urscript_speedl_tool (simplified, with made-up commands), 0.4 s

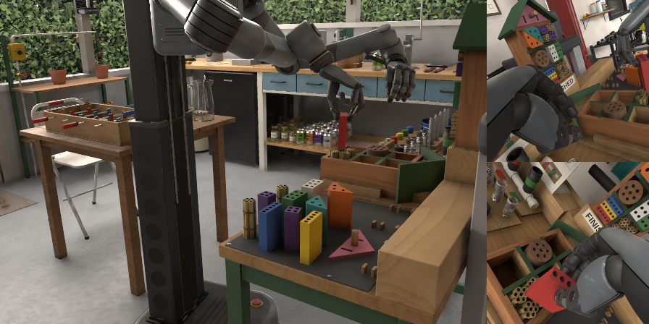R 254 244 1181, -2 100 -3, 98 2 -21, 15, tips 17 31 124, 25 64 125, 6 63 125, -13 40 62. L 439 230 1366, -27 85 -46, -19 42 89, 10, tips 17 -34 123, 25 -60 124, 6 -60 125, -14 -60 121. Base. Camera 441, -1 29 96, 100 3 0

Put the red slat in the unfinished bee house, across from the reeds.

right: speedl(in_tool([0.096, 0.015, -0.012, 0.01, -0.02, 0.72]), a=5)
right: rq_move(254)
right: set_thumb([0.000, 0.000, 0.000])
right: set_index([0.000, 0.000, 0.000])
right: set_middle([0.000, 0.000, 0.000])
right: set_ring([0.000, 0.000, 0.000])
left: speedl(in_tool([0.000, 0.000, 0.000, 0.00, 0.00, 0.00]), a=5)
left: rq_move(230)
left: set_thumb([0.000, 0.000, 0.000])
left: set_index([0.000, 0.000, 0.000])
left: set_middle([0.000, 0.000, 0.000])
left: set_ring([0.000, 0.000, 0.000])
set_base([0.000, 0.000, 0.000])
